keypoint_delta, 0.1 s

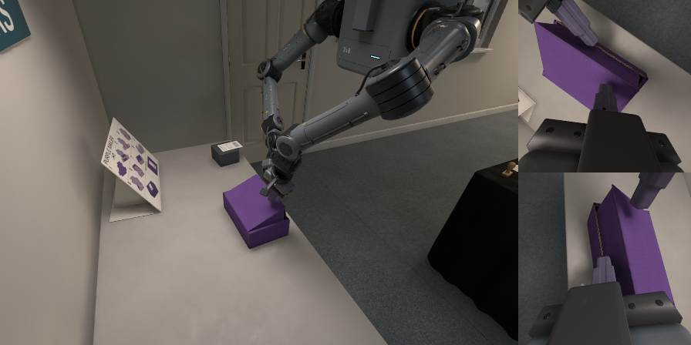R 66 657 867, -5 68 -73, -80 -47 -38, 0. L 57 603 764, -15 93 33, 66 34 -66, 0. Base. Camera 760, 1 55 84, 100 -2 0

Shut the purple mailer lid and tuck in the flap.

R500500500504502502496498498 L495498528497502492504502497 B500500500
